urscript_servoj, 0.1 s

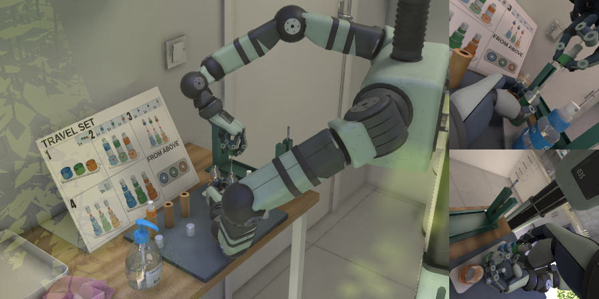R joints 111 -15 16 58 -35 -87 -126, 456 -8 169, 0 0 -100, -100 -5 0, 15, tips 12 23 104, 20 51 105, 5 51 105, -8 36 47. L joints 61 32 51 80 -51 -14 -19, 459 0 69, -20 -98 -5, -98 20 1, 24, tips 11 -21 104, 19 -58 105, 3 -58 105, -9 -36 47. Torso joints 799. Base. Camera -63 1332 953, 33 -81 -48, -93 -37 0
servoj([1.9375, -0.2537, 0.2735, 1.0200, -0.6180, -1.5169, -2.1969]) # right
rq_move(206) # right
set_thumb([0.012, 0.023, 0.104]) # right
set_index([0.020, 0.051, 0.105]) # right
set_middle([0.005, 0.051, 0.105]) # right
set_ring([-0.008, 0.036, 0.047]) # right
servoj([1.0561, 0.5581, 0.8876, 1.3916, -0.8842, -0.2514, -0.3322]) # left
rq_move(179) # left
set_thumb([0.011, -0.021, 0.104]) # left
set_index([0.019, -0.058, 0.105]) # left
set_middle([0.003, -0.058, 0.105]) # left
set_ring([-0.009, -0.036, 0.047]) # left
set_torso([0.799])
set_base([0.000, 0.000, 0.0000])

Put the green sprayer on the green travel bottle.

servoj([1.8672, -0.2749, 0.2359, 0.9693, -0.6134, -1.4921, -2.2159]) # right
rq_move(252) # right
set_thumb([0.014, 0.039, 0.099]) # right
set_index([0.018, 0.042, 0.102]) # right
set_middle([0.005, 0.045, 0.102]) # right
servoj([1.0552, 0.5574, 0.8881, 1.3897, -0.8839, -0.2520, -0.3317]) # left
rq_move(225) # left
set_thumb([0.016, -0.059, 0.086]) # left
set_index([0.017, -0.037, 0.098]) # left
set_middle([0.004, -0.039, 0.097]) # left
set_base([0.000, 0.000, -0.0004])
